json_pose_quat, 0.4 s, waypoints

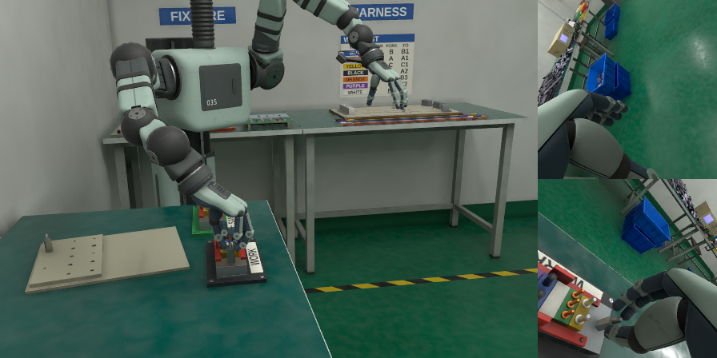R 640 -363 69, 0 -1 -100, 77 63 0, 14, tips 12 26 105, 20 53 106, 5 52 105, -8 34 55. L 482 288 235, 0 0 -100, -100 0 0, 81, tips 13 10 103, 18 -89 104, 3 -89 105, -11 -90 102. Base. Camera 1299 -837 416, -73 63 -27, 66 75 -3
{"right": {"position": [0.640, -0.363, 0.069], "rotation": [0.001, 0.429, 0.903, -0.003], "gripper": 0.014, "thumb": [0.012, 0.026, 0.105], "index": [0.020, 0.053, 0.106], "middle": [0.005, 0.052, 0.105], "ring": [-0.008, 0.034, 0.055]}, "left": {"position": [0.482, 0.288, 0.235], "rotation": [0.000, 0.707, -0.707, -0.001], "gripper": 0.081, "thumb": [0.013, 0.010, 0.103], "index": [0.018, -0.089, 0.104], "middle": [0.003, -0.089, 0.105], "ring": [-0.011, -0.090, 0.102]}, "base": [0.000, 0.000, 0.000]}

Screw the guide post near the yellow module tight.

{"right": {"position": [0.642, -0.365, 0.061], "rotation": [0.000, 0.273, 0.962, -0.007]}, "left": {"position": [0.481, 0.289, 0.235], "rotation": [0.000, 0.707, -0.707, 0.000]}}
